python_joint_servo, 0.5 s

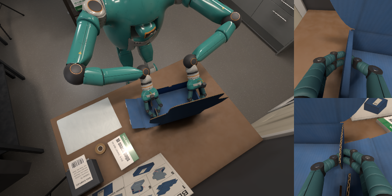R joints 100 58 -91 120 -156 78 16, 583 -135 29, 77 -4 -63, -7 -100 -1, 0, tips 0 -9 146, 12 7 146, -12 5 146. L joints 96 55 -81 110 -152 71 2, 627 112 34, 76 -2 -65, -2 -100 1, 6, tips 0 20 144, 12 -2 144, -12 -3 144. Torso joints 399. Base. Camera 782 -291 808, -36 18 -92, 42 91 1
right.servo_j([1.737, 1.012, -1.581, 2.100, -2.717, 1.367, 0.275])
right.gripper.move(0.000)
right.move_thumb(0.000, -0.009, 0.146)
right.move_index(0.012, 0.007, 0.146)
right.move_middle(-0.012, 0.005, 0.146)
left.servo_j([1.670, 0.959, -1.422, 1.925, -2.650, 1.242, 0.034])
left.gripper.move(0.006)
left.move_thumb(0.000, 0.020, 0.144)
left.move_index(0.012, -0.002, 0.144)
left.move_middle(-0.012, -0.003, 0.144)
torso.move(0.399)
base.move(0.000, 0.000, 0.000)

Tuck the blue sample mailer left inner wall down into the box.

right.servo_j([1.716, 1.006, -1.598, 2.097, -2.780, 1.368, 0.295])
right.move_thumb(0.000, 0.006, 0.139)
right.move_index(0.012, -0.002, 0.142)
right.move_middle(-0.012, -0.005, 0.142)
left.servo_j([1.637, 0.939, -1.435, 1.892, -2.699, 1.223, 0.052])
left.gripper.move(0.000)
left.move_thumb(0.000, 0.014, 0.142)
left.move_index(0.012, -0.003, 0.144)
left.move_middle(-0.012, -0.002, 0.143)
torso.move(0.398)
